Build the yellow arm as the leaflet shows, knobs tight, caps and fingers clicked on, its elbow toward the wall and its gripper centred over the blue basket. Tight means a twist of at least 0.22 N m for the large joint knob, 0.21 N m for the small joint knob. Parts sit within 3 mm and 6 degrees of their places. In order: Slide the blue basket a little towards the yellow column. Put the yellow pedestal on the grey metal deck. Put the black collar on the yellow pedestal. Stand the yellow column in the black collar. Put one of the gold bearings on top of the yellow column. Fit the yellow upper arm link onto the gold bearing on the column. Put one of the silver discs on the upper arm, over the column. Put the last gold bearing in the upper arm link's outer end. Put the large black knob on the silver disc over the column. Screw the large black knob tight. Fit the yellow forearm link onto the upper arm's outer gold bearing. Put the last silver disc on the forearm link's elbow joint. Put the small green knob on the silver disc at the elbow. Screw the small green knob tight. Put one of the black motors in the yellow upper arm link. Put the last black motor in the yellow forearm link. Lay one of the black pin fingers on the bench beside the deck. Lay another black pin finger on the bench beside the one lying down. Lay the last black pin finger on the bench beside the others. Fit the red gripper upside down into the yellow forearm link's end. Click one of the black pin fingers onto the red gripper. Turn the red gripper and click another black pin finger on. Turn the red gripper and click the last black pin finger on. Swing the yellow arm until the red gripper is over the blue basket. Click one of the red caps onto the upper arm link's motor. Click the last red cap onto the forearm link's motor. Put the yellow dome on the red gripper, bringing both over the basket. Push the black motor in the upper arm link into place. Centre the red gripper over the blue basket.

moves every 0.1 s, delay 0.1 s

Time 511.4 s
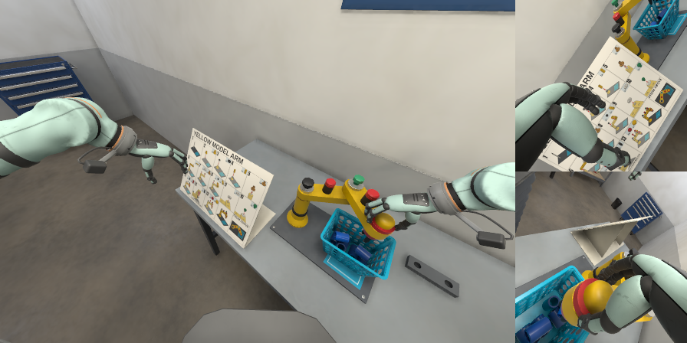C544 R581601305500600500412500547047t512510604i520569605m505570605e633531235 L443583331499600500416500445064t513499604i520422606m505422606e373549266 E502540

R502499498500499500500
hold
hold
hold
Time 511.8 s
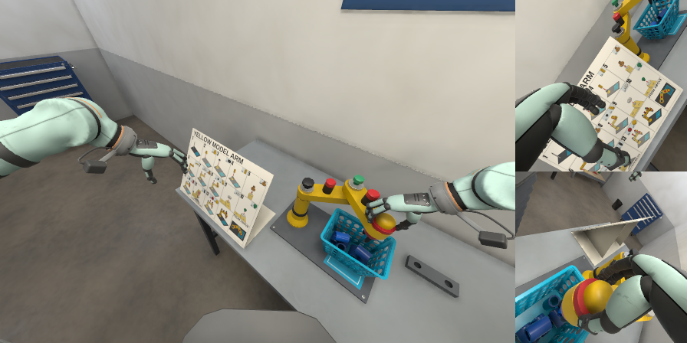C544 R582601305500600500411500546047t512510604i520569605m505570605e633531235 L443583331500600500416500445064t513499604i520422606m505422606e374549266 E502540

Rt501510499i499495500m500494499
Rt501500500i500499500m500499500
Rt500499500i500501500m500501500
Rt500499500i500502500m500501500
Rt500498500i500502500m500502500
Rt500497500i500502500m500502500
Rt500492500i500507500m500508500
Rt501493500i500506500m500508500
Ri500503500m500508500
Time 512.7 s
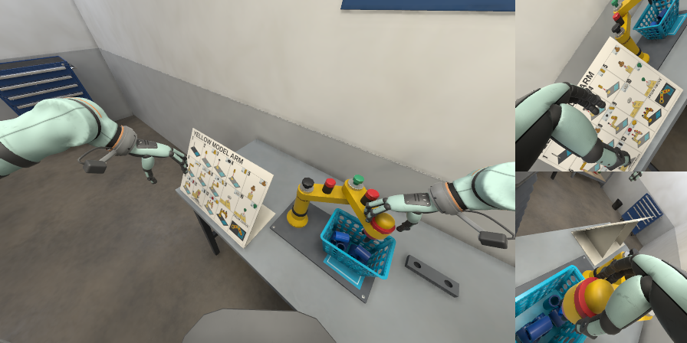C544 R582601305500600500411500546057t512505604i520575605m505575605e633531235 L443583331499600500416500445064t513499604i520422606m505422606e373549266 E502540

hold
hold
Rm501502501
Rm501501501
Rm501500501
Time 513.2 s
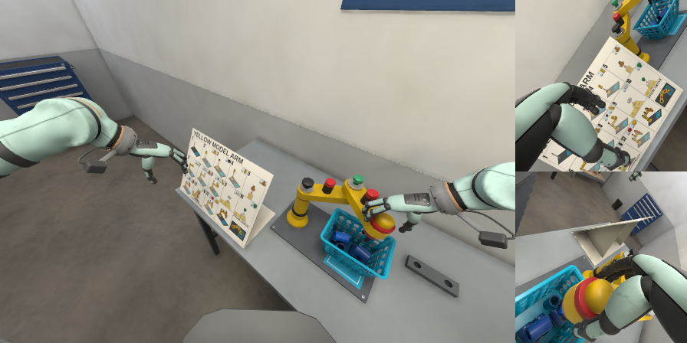C544 R582601305500600500411500546067t513501604i520578605m505582605e633531235 L443583331499600500416500445064t513499604i520422606m505422606e373549266 E502540

Rm500499500
R500499499t500501500
R500494499m500499500
R500487499m500499500
R499481498m500497500
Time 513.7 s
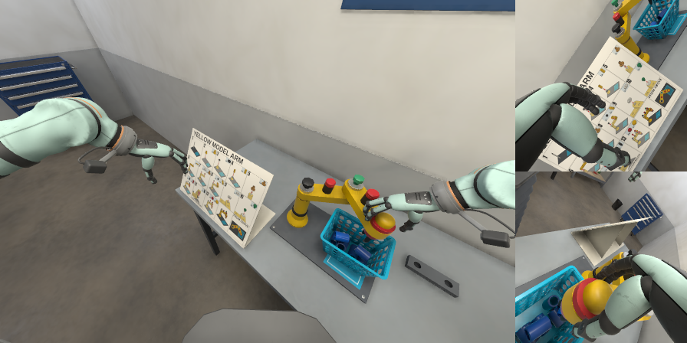C544 R582600305500600500411500546066t513501604i520578605m506581605e633531235 L443583331499600500416500445064t513499604i520422606m505422606e373549266 E502540

R499479498m500497500
R501479498
R504479496
R508481492
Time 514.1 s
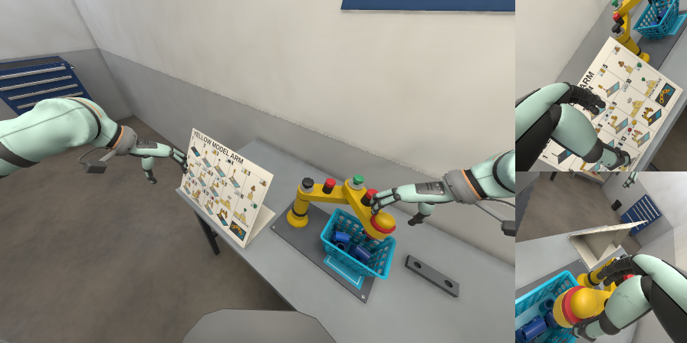C544 R582590304500600500411500546064t513501604i520578605m506578605e632528232 L443583331499600500416500445064t513499604i520422606m505422606e373549266 E502540

R514485486
R517488484
R515491485
R510494490
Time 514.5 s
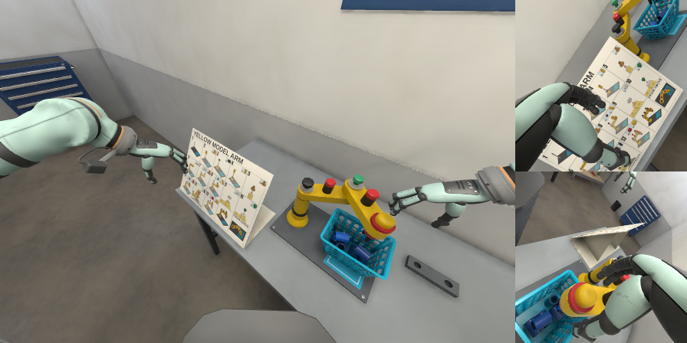C544 R588585299500600500411500547064t513501604i520578605m506578605e630523224 L443583331500600500416500445064t513499604i520422606m505422606e373549266 E502540

R505496496
R501498499
hold
hold
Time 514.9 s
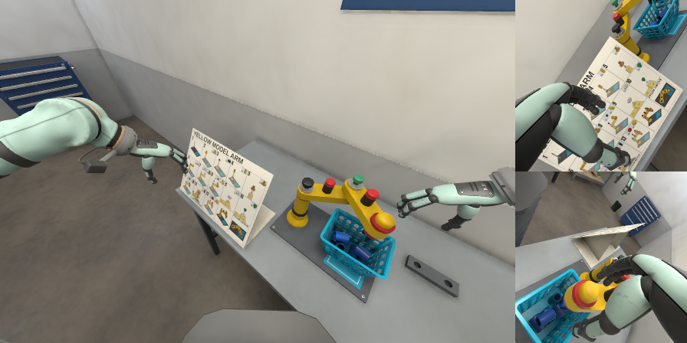C544 R590584297500600500411500546064t513501604i520578605m506578605e628522221 L443583331499600500416500445064t513499604i520422606m505422606e373549267 E502540

hold
hold
hold
hold
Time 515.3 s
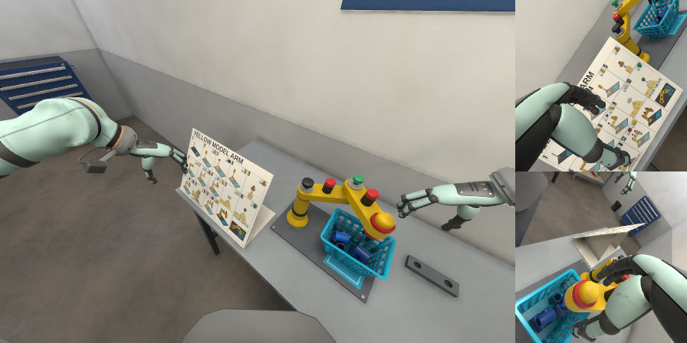C544 R590584297500600500411500546064t513501604i520578605m506578605e628522221 L443583331499600500416500445064t513499604i520422606m505422606e373549266 E502540

hold
hold
hold
hold
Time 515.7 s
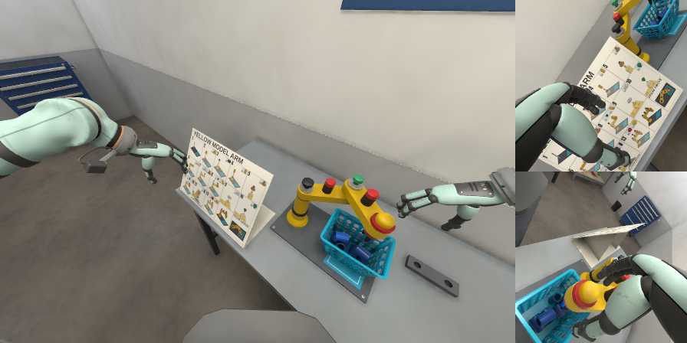C544 R590584297500600500411500546064t513501604i520578605m506578605e628522221 L443583331499600500416500445064t513499604i520422606m505422606e373549266 E502540

done
